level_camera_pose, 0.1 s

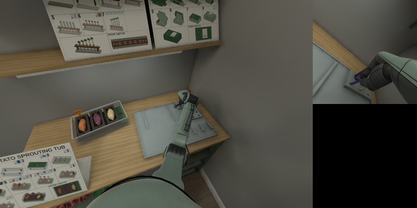R 211 695 712, 17 94 30, -18 -27 95, 0, tips 19 45 149, 22 62 150, 8 52 86, -13 48 76. Base. Camera 798, 0 71 70, 100 0 0
R553674428517594530482473595000t500500500i500500500m500500500r500500500 B500500500

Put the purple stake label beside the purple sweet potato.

R553671428t501511496i501493497m500500496r500500498
